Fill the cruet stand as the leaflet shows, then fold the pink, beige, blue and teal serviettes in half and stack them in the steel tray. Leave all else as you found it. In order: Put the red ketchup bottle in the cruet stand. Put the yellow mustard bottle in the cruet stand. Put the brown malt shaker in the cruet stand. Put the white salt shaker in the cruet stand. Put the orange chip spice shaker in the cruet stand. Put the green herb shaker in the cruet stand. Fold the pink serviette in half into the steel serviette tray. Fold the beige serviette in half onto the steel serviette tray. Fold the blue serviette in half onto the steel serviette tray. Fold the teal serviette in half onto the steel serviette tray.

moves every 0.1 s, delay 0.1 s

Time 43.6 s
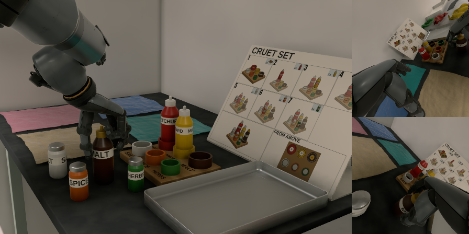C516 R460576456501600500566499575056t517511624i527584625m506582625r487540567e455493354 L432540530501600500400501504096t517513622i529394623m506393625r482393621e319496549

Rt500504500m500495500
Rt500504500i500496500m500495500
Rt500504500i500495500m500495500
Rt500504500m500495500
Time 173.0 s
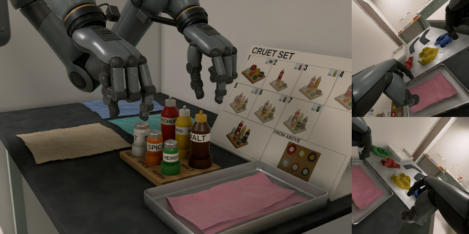C516 R481542406506600494574491434026t516517624i526576625m506543575r487540567e426466347 L516542440506600494436509576027t517484623i526424625m506456575r487459567e443545512

R500500500
hold
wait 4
B500500502
B498500509
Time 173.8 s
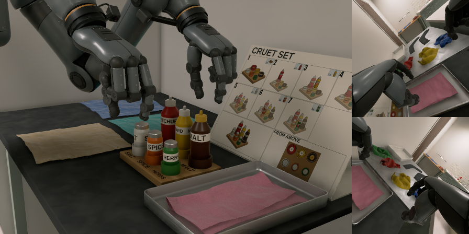C516 R481542405506600494574491434026t516517624i526576625m506543575r487540567e426466347 L516542440506600494436509576027t517484623i526424625m506456575r487459567e443545512

B496500521
R499499502 B494500533
L499500503 B492500543
L500500503 B490500552
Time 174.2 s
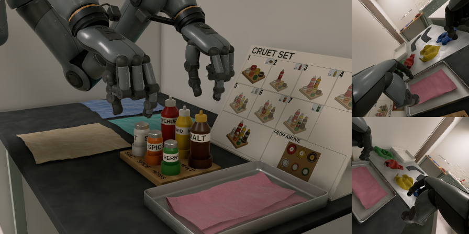C516 R482542414507600495579491439026t516517624i526576625m506543575r487540567e433466353 L515542451507600494431509572027t517484623i526424625m506456575r487459567e436545519

R500500501 B488499560
R500500501 B487499566
L499499501 B486499571
B485499575
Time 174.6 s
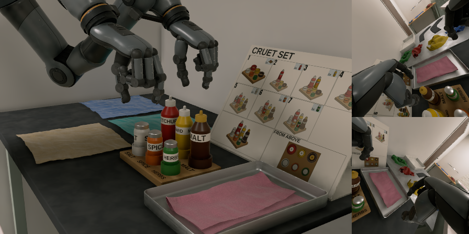C516 R483542437507600496589491455026t516517624i526576625m506543575r487540567e447466369 L509542479507600496419509558027t517484623i526424625m506456575r487459567e417545532

L499500501500499500500 B484499579
B484499580
B484499580
B485499579
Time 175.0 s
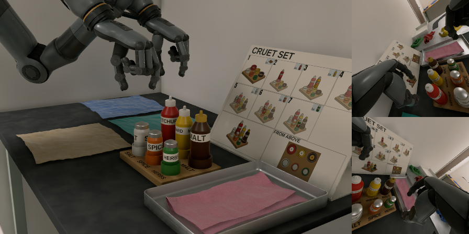C516 R477542465508600497597491477026t516517624i526576625m506543575r487540567e458466391 L492542513508600497407509536027t517484623i526424625m506456575r487459567e390545542

B485499576
B486499570
L500500499 B487499564
B489499556
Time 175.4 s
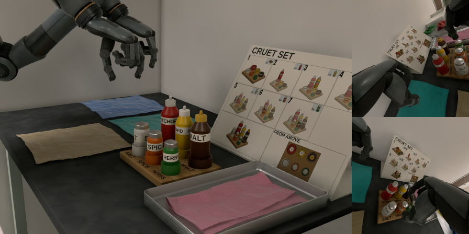C516 R465542492509600499600491501026t516517624i526576625m506543575r487540567e464466413 L468542542509600499401509513027t517484623i526424625m506456575r487459567e365545546

B491499548
R501500499 L501500499 B492499538
L502500499 B494499529
B496500518
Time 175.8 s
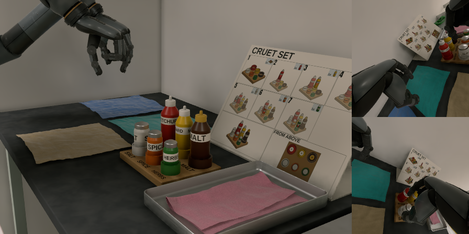C516 R456542505509600501599491513026t516517624i526576625m506543575r487540567e465466426 L453542555509600501400509500027t517484623i526424625m506456575r487459567e351545545

L501500499500501500500
R501500498
L501500499
hold
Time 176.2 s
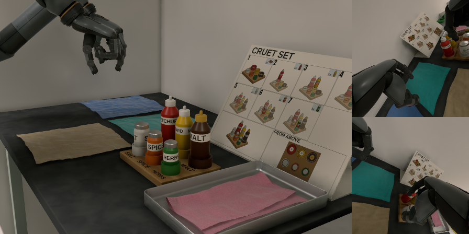C516 R455542505509600501599491514026t516517624i526576625m506543575r487540567e465466426 L451542555509600501400509500027t517484623i526424625m506456575r487459567e349545545

hold
hold
L500500500
hold
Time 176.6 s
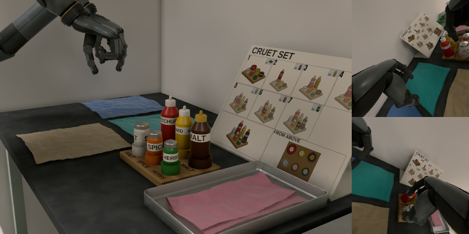C516 R455542505509600501599491514026t516517624i526576625m506543575r487540567e465466426 L452542555509600501400509500027t517484623i526424625m506456575r487459567e349545545

hold
R500500500
L499500500
R498503499500498500500 L495503498500498500500
R496507498500496501500 L490507495500496501500
R493512497500494502500 L484512492500494501500
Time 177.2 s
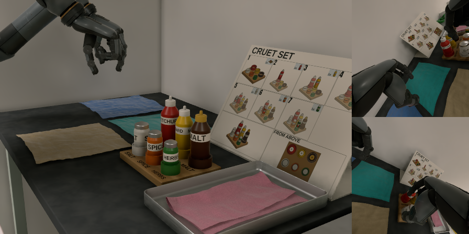C516 R455543505508600501598492516026t516517624i526576625m506543575r487540567e465467426 L450543555508600501400508498027t517484623i526424625m506456575r487459567e347546544

R491516496499491502500 L478516490499491502500
R489521495499489502500 L472520487499489502500
R487524494499487502500 L468523485499487503500
R486525494500487503500 L466525484499487503500
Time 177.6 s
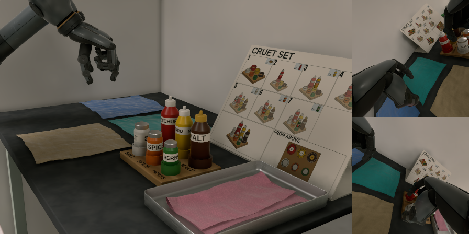C516 R450551503505600500595495530026t516517624i526576625m506543575r487540567e466470424 L440551550506600501402506484027t517484623i526424625m506456575r487459567e335551537

R486526494500487503500 L466525484500487503500
R488529494499487503500 L469528485500487503500
R489531494499488502500 L473531486499488503500
R491535494499491502500 L478535488499491503500
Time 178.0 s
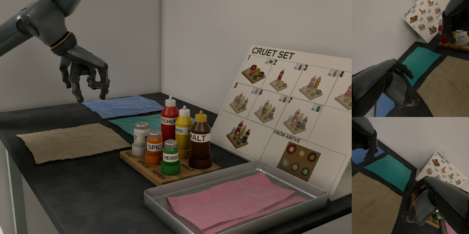C516 R444565500501600500586500550026t516517624i526576625m506543575r487540567e466475422 L424564543501600500407501462027t517484623i526424625m506456575r487459567e320554526

R493538494500493501500 L483538489499493502500
R495536495500494501500 L487536491500495501500
R495531496500495501500 L490531492500496501500
R497523497500497500500 L493524495500497501500
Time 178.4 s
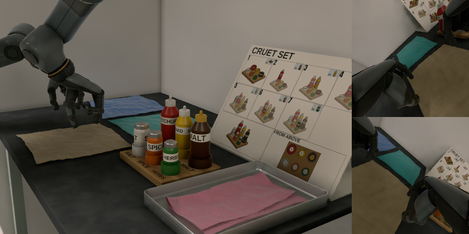C516 R441578498499600499582501558026t516517624i526576625m506543575r487540567e466483423 L419578539499600500411499455027t517484623i526424625m506456575r487459567e310553518

R498517497500498500500 L495517496500498500500
R499509499 L497509498
hold
hold
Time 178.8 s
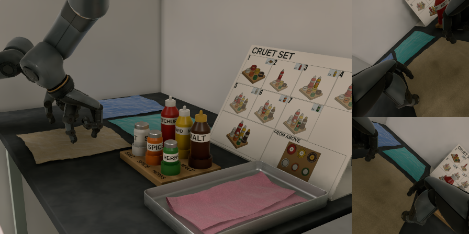C516 R440584497499600499580501560026t516517624i526576625m506543575r487540567e466486423 L417584538499600499412499452027t517484623i526424625m506456575r487459567e308553516

R499502500 L499502500
R498505500 L499505501
R496509500 L498508501
R496511501 L497510502
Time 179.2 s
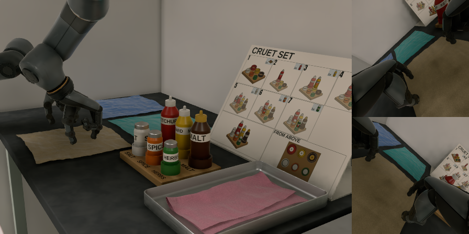C516 R439587498499600499580502560026t516517624i526576625m506543575r487540567e466488424 L416586538499600499412499452027t517484623i526424625m506456575r487459567e307553516

R497512500 L498511502
R498512500 L499510501
R499508500 L500507500
R500505500 L500505500
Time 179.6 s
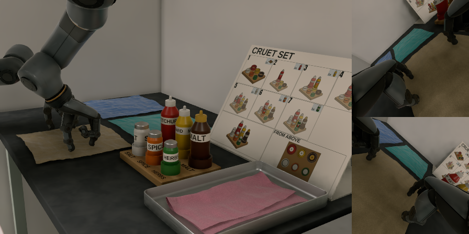C516 R439591498499600499580502560026t516517624i526576625m506543575r487540567e465491426 L416590538499600499412498452027t517484623i526424625m506456575r487459567e306552516

R500503500 L500503500
R499503500 L500503500
hold
hold
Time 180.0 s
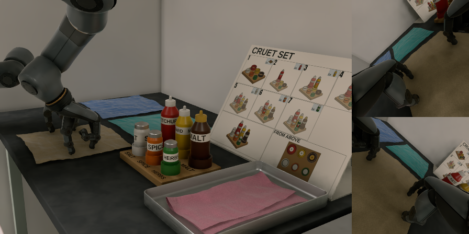C516 R438593498499600499580501560026t516517624i526576625m506543575r487540567e465492426 L416592538499600499412499452027t517484623i526424625m506456575r487459567e306552516

hold
L500501500
R500501500 L500502500500500501500
hold
L500502500
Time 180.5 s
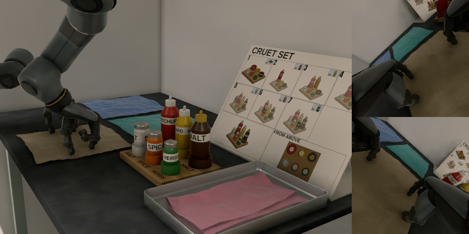C516 R438593498499600499580501560026t516517624i526576625m506543575r487540567e465492426 L416592538498600499412498452027t517484623i526424625m506456575r487459567e307552516

L500502500499500500500
R500501500499500501500
hold
L499502500500500501500
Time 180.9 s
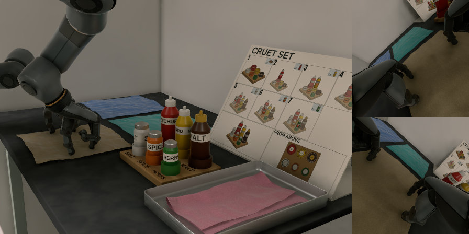C516 R438593498498600499580502559026t516517624i526576625m506543575r487540567e465492426 L416592538498600499412498452027t517484623i526424625m506456575r487459567e306552516

Rt501501500i500498500 Lt500498500i500502500
R499501499t501504500i500496500m500500499r500500499 L499502499t500496500i499504500
R499501498t500502500i500498500r500499500 L498502499t500498500i500502500
R498501498t500504500i500496500r500500499 L497502498t500497500i500504500
R497502497t500510498i499489498m500500498r500500498 L496502498t501490498i499512498m500500498r500500498
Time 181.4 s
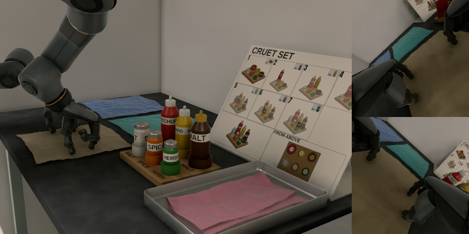C516 R438592498498600499580502560023t517521624i526576625m506543574r487540566e465492426 L415592538498600499412498452024t517480623i526424625m506456575r487459567e306552515

R497502497t500503500i500495500m500500501r500501500 L496502498t500497500i500505500m500500501r500501500
R497501497t500505499i499493499m500501500 L496502498t500497500i500505500m500500501
R497501497t500498501i500499501m500500501 Li500502500m500500501r500500501
R497501497t500502501i500495500r500500501 L497502499t500492499i499510498m500500497r500499498
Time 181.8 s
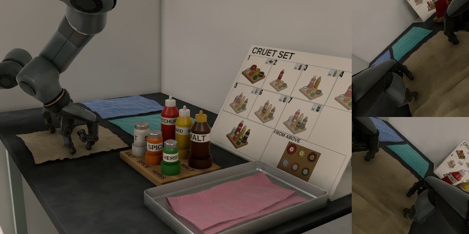C516 R437593497498600499580502560016t517525623i526572625m506544574r487541566e465492426 L414592538498600499412498452018t517476623i526428625m506456575r487460567e305552515

R497501497 L496502498t500498501i500505500m500500499r500499500
R497502498t500505499i499492498r500499500 L496502498i500504500m500500501r500500501
R498502498t501512497i499485496m500500497r500500497 Lt500496499i499505499m500500501r500500501
Rt500503499i499495499m500501500r500500499 Lt501485496i499516496m500500498r500500497
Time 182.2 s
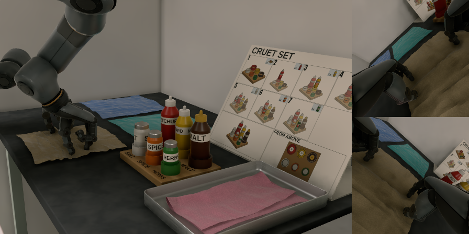C516 R436593496498600499580502560008t517530623i525565624m506544574r487540566e465492426 L414592537498600499412498452013t517473624i526431625m506456575r487460567e304552514

Rt501506499i500495499m500500498r500500498 Lt501482494i498519494m500500497r500500497
Rt501506499i500495499m500500497r500500497 Lt501489497i499512496m500500497r500500497
Rt500504499i500497499 Lt499513503i501489503m500500502r500500503
Rt500501500i500500501m500500497r500500497 Lt499517504i501485504m500500503
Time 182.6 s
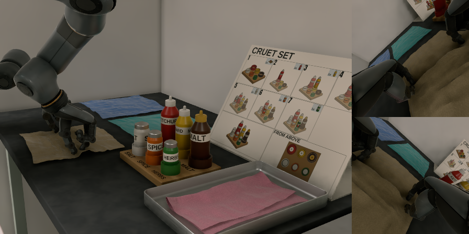C516 R436593496498600499580502560000t518537621i525558622m506544571r487540563e465493426 L413593537498600499412497452000t518461621i524444622m506456572r487460564e304552514

Rt499497501i500503501m500500497r500500497
Rt499496502i500504502m500500497r500501498 Lt500507501i501492502
Rt499492502i500504502m500500502r500500502 Lt500501500i500494502
Rt500492501i501506501m500500506r500500506 L500500500t500498500i500494502
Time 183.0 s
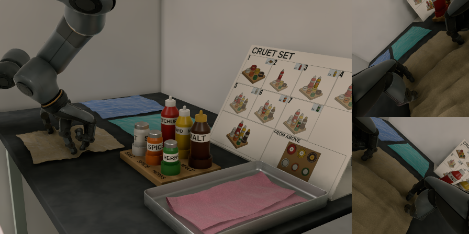C516 R436593496498600499580502560003t517533623i525561624m506544568r487541561e465492426 L413592537498600499412497452013t517476624i525435624m506456575r487459567e304552514

Ri501507501
Ri501508501m500500504r500500504 Li500495501
hold
Ri501506501
L501502501
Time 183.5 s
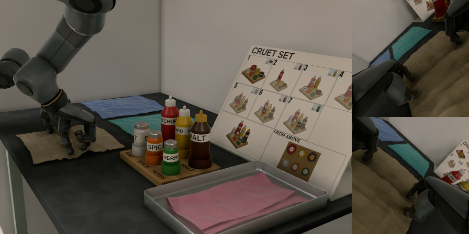C516 R436593496498600499580502560012t517527623i525567625m506544575r487540567e465492426 L413592537498600499412498452012t517474624i525433625m506456575r487459567e304552514

R501502500 L501503501
R501503500t500501500i500500501 Lt500499500i500499500
R500503500t500504499i500497499 L500504500t501494499i500505499m500500499r500500499
R499503499t501513497i499489497m500500497r500500497 L499504500t501487497i499512497m500500497r500500497
Rt502522493i499480493 L498503499t502480494i499520493
R497502498t502517495i499483494m500500497r500500497 L497503498t502478492i498524490m500500497r500500497
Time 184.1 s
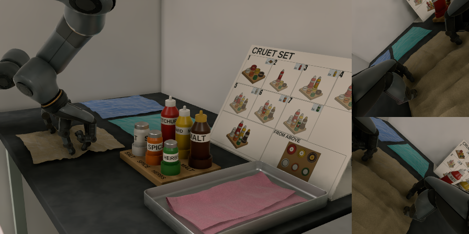C516 R436593496498600499580502559001t518535622i525561623m506544573r487541565e465493426 L413592537498600499412498452001t518465622i525439624m506456573r487459565e304552514

R497501498t502516494i499485493m500500497r500500497 L497501498m500500497r500500497
Ri499486494m500500497r500500497 L497500499m500500497r500500497
R498500499m500500497r500500497 L498500499t502485494i499515493m500500497r500500497
R498500498t502515494i499484493m500500497r500500497 L499500499m500500497r500500497
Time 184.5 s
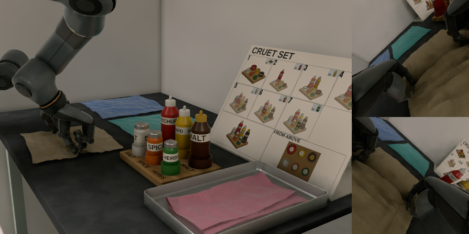C516 R435593495498600499580502559000t517542620i524555622m506544569r487541561e465493426 L412593536498600499412497452000t517459620i524446621m506456569r487459561e303551514

R498501498m500500497 L498500499i499516493m500500497
Rt503515494i499483492m500500497r500501497 Lt503485494m500500497r500499497
R498501498t503515494m500500497 L498500499t503484494m500500497
R498501498i499483492m500501498 L498501499i499516493m500499498
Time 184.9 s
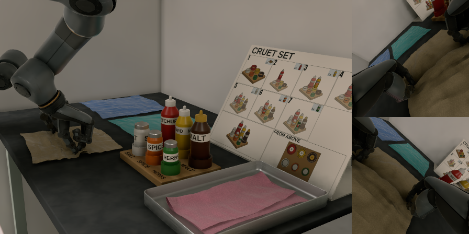C516 R435593495498600499580502560000t516544620i524554622m506544566r487541558e465493425 L411593536498600499412497452000t516458620i524447622m506456565r487459558e302551513

Ri499483492m500501498r500501499 Li499517492r500499499
Lt504485494
Rt505511495r500501499 Li499517492
Ri499486493 Lt505484493
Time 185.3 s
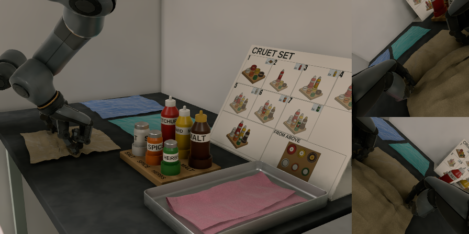C516 R434593494498600499580502560000t513548618i524550621m506545563r486542557e465493425 L411593536498600499412498452000t515457620i524448622m506455564r486458557e302551513

Rt506512495
Lt505483493i499517491
hold
R500499501i499487494
R500497501t505505499i500493497m500499503r500499503 L500500500i498518491
R500496500t503491503i501506502m500500507r500500506 L500499500
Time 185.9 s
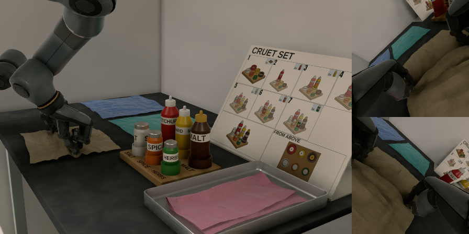C516 R434593495498600499580502560000t513548619i524549621m506545563r486543556e465493425 L411593536498600499412498452000t514456621i524449622m506455564r486458557e302551513

R500495500t502485504i501512503m500499510r500498509 L500499500
R499494500t503486503m500500509r500498507 L499498500t505482492
R500494500t502487502i501510502m500500505 L500497500i498518490
R500494500t501494501i500505501r500500502 L500498500
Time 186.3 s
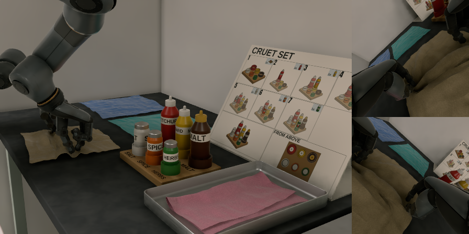C516 R434591495498600499580502560002t516533623i525560624m506544574r487540565e465491425 L411592536498600499412497452000t513454620i524452622m506455564r486458557e302551513

R500495500t501492500i501507500r500500501 L500498500
R500496500t500497500i500503500 L500497500t507487494i499512493
R500497500t500492500i500507500 L500497500
R500497501t500497500i500503500
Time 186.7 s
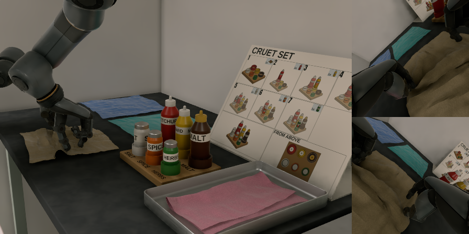C516 R434589495498600499580502560013t517526623i525567625m506544575r487540567e466490425 L411591536498600499412497452000t513451619i523455620m506455564r486458557e302551513

Rt500492500i501507500 L500498500
Rt500497500i500502500 L500497500
Rt500493500i500507500 L500497500
R499500500t500497500i500503500 L500498500t504508505i500492505m500501511r500502510
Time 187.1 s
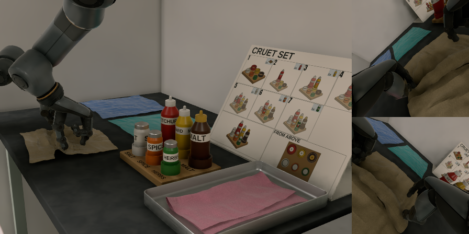C516 R434588495498600499580502560022t517520623i526573625m506544575r487540567e466490425 L411590536498600499412497452000t513451619i523455620m506455564r486458557e302551514

Rt500492500i501508500 L500498500t504507505i500493505
Rt500492500i501507500 L500498500i500496504
Lt505496499i500504498m500500502r500500502
Lt505496499m500500497r500500497
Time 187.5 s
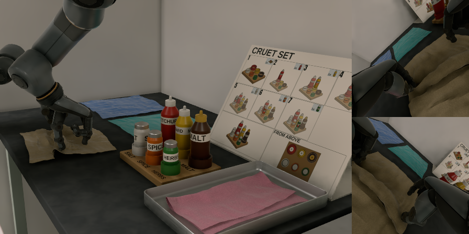C516 R434588495498600499580502560035t517512623i527581625m506544575r487540567e466490425 L411589536498600499412497452000t513455622i524451624m506456574r487460566e302551514

Lt504503501i500497501r500500497
Lt504503501m500500498r500500498
Lt505495499i500502499m500500501r500500501
Lt506485495i499514493m500500499r500500499
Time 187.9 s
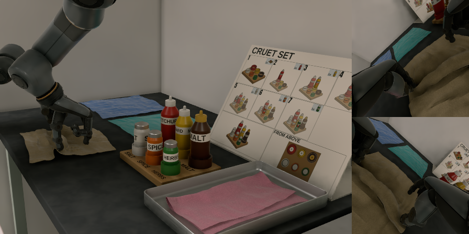C516 R434588495498600499580502560037t516510623i527583625m506544575r487540567e466490425 L411589536498600499412497452000t513455622i524452624m506456572r487460564e302551514

Lt507476490i498523487m500500497r500500497
Lt508475489i498522487
Lt505496499i500502499m500500497r500500497
Lt504500500i500499501m500500497r500500497
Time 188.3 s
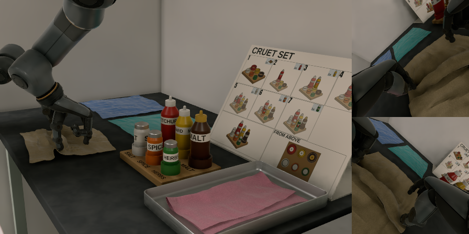C516 R434588495498600499580502560037t516510623i527583625m506544575r487540567e466490425 L411589536498600499412497452000t512450621i523458621m506455570r487460561e302551514

Lt505497500i500501500
Lt505490497i499508496m500500497r500499498
Lt507481492i499517490m500500497
Lt508477490i499520488m500500497r500499499
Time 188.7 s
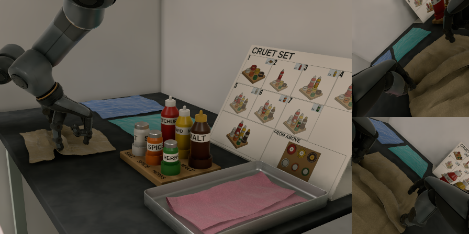C516 R434588495498600499580502560037t516510623i527583625m506544575r487540567e466490425 L411589536498600499412497452000t512452622i523457622m506455568r487459558e302551514

Lt508477490r500499499
Lr500499499
Lr500499499
Lm500501498
Lt505508503i501490504m500502501r500501503
Lt504508503i501489503m500503504r500502506
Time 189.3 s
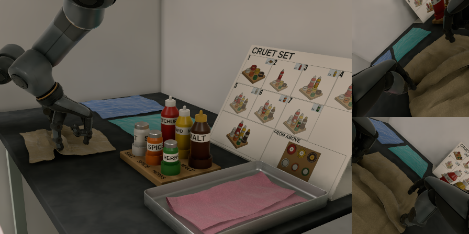C516 R434588495498600499580502560037t516510623i527583625m506544575r487540567e466490425 L411589536498600499412497452000t512452622i523457622m506454567r487458558e302551514

Li501492502m500503505r500502507
Lt505494499i500503498m500501503r500501504
Lt506484494i499512494m500500501r500499500
Lt507477490i498519490m500500498r500500497
